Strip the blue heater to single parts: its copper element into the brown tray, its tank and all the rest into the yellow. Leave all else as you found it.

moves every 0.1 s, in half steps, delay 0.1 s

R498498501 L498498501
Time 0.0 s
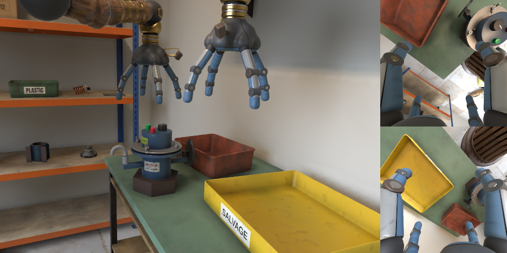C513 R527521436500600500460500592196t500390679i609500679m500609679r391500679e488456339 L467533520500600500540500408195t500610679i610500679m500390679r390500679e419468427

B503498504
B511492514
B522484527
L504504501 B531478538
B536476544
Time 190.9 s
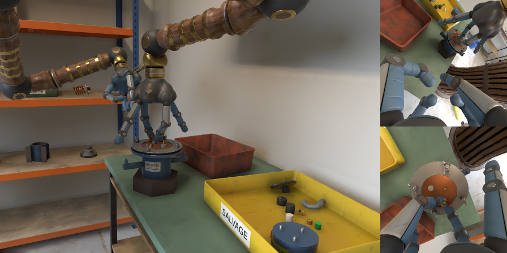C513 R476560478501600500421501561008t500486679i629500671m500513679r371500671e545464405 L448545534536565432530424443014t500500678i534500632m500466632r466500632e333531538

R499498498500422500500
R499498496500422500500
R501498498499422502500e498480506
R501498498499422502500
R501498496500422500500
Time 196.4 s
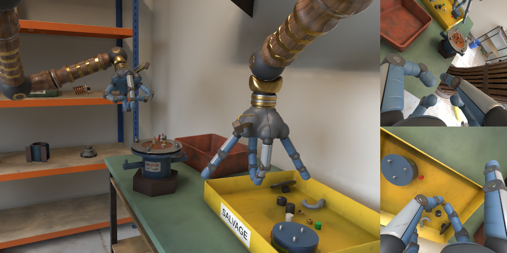C513 R550573427499600500508500600008t500486679i629500671m500513679r371500671e547461330 L448545534536565433530424443014t500500678i534500632m500466632r466500632e333532538

R545554465500566500500e490546483
R540564470500548500500
R525562480501526498500
R509554492501510498500
R501546498
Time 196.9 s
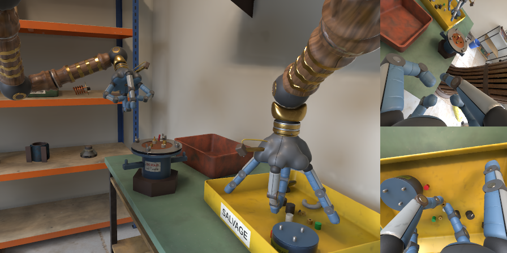C513 R560588419499600500552500586008t500486679i629500671m500513679r371500671e545474326 L448545534536565433530424443014t500500678i534500632m500466632r466500632e333532538

R498536499
R498520499e502510509
Rt500509495m500483490
hold
hold
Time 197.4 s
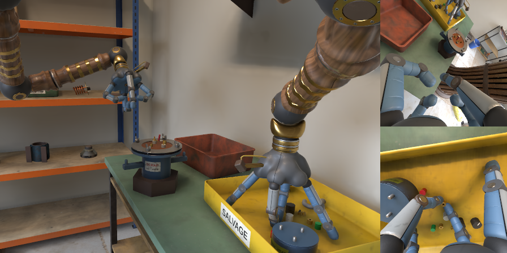C513 R560595420500600500552500585008t500486679i629500671m500513679r371500671e545476328 L448545534536565433530424443014t500500678i534500632m500466632r466500632e333532538

Rt500505497m500492495
Rt500501500m500500501
Rt500499500m500501500
Rt500498500m500502500
R499502498500498500500t500498499m500502499
R499498498t500497500m500503500
R498480499500500500500t500493500i507500495m500507500r493500495
R498458499500502500500t500495500i512500491r489500491
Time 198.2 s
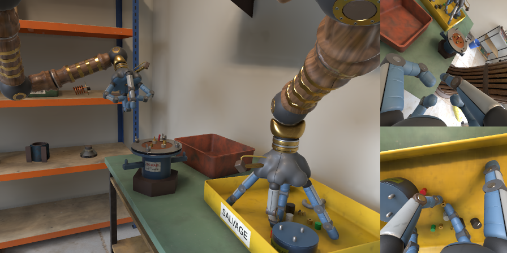C513 R560594419500600500551500586015t500482679i629500671m500516679r371500671e545476327 L448545534536565433530424443014t500500678i534500632m500466632r466500632e333532538

R498438499t500498500i512500491m500504500r489500491
R498428499i510500492r490500491e505454497
R498436499r492500494
R500452500i505500496
R498476499r497500498
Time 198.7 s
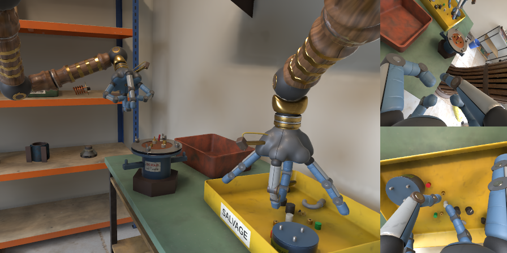C513 R560578420500600500552499585023t500479679i643500660m500521679r356500659e545466324 L448545534536565433530424443014t500500678i534500632m500466632r466500632e333532538

hold
hold
R499498498498500499500
R499498498
R498498499500500500500t500496502m500505502
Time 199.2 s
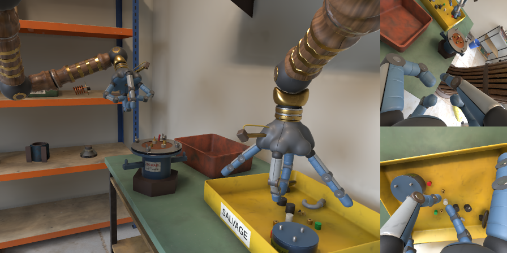C513 R560577419500600500552500585023t500479679i646500658m500521679r354500658e545465325 L448545534536565433530424443014t500500678i534500632m500466632r466500632e333532538

R498500499t500474507m500526507
Rt500446509m500558508
Rt500427500m500576500
Rt500441494m500566493
Rt500460491
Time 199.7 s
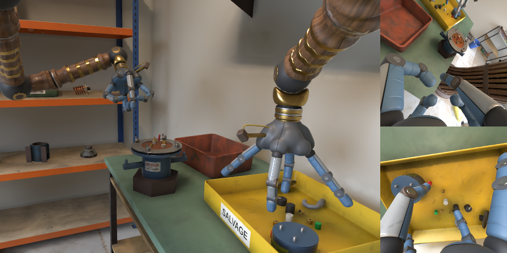C513 R560577419500600500552500585148t500416686i646500658m500583686r354500658e545465325 L448545534536565433530424443014t500500678i534500632m500466632r466500632e333532538

hold
hold
Rt500498499
Rt500500499
R493496502t500511500m500495500
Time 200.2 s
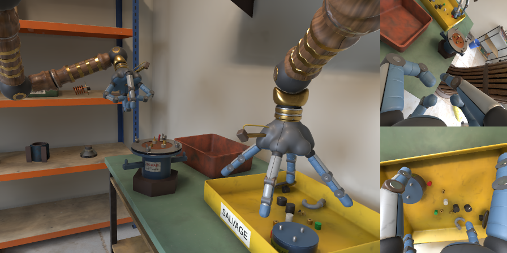C513 R560577419500600500552500585196t500389679i646500658m500610679r354500658e545465325 L448545534536565433530424443014t500500678i534500632m500466632r466500632e333532538

R483490510t500514500m500489500
R469486520500496500500t500512500m500488500
R457482527500494500500t500508500m500489500
R449478533500492500500t500505500m500489500e512486531
R443474538500488500500t500505500m500489500
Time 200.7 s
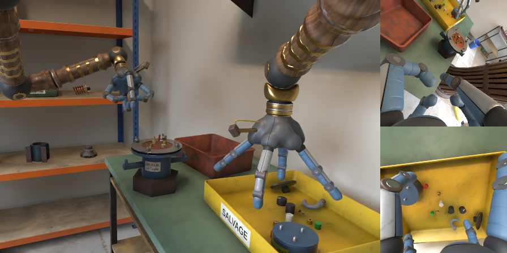C513 R553574424500600500550500587171t500405679i646500658m500595679r354500658e547463329 L448545534536565433530424443014t500500678i534500632m500466632r466500632e333532538

R438472540500484500500t500505500m500489500
R436472542500482500500t500507500m500489500
R435472544500482500500t500508500m500489500e514490552
R433472543500482500500t500508500m500489500e514490554
R433472543499482502500t500508500m500489500e512492558
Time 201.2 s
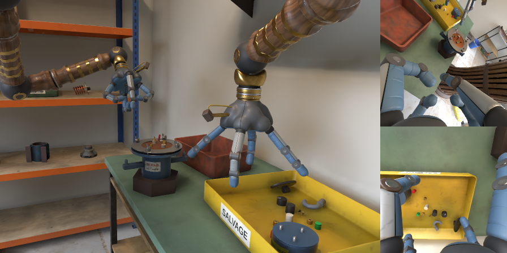C513 R536566436501600500536500593144t500415679i646500658m500578679r354500658e550460341 L448545534536565433530424443014t500500678i534500632m500466632r466500632e333531538

R433472543499482502500t500507500m500488500e511496555
R435470544502480501500t500508500m500488500e510494559 Le503498503
R435472544502480501500t500508500m500488500e508490565
R433474543499482502500t500508500m500488500
R435470544499482502500t500510500m500488500
